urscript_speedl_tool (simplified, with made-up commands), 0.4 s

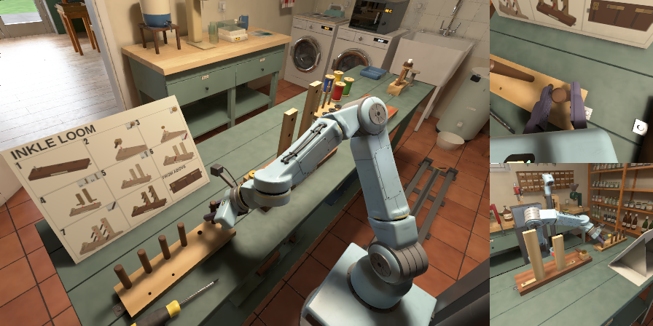R -61 528 431, -74 65 18, 24 0 97, 29. Camera 601, 3 65 76, 100 -5 0

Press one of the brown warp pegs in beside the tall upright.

speedl(in_tool([0.000, 0.000, 0.000, 0.02, 0.00, -0.01]), a=5)
rq_move(251)
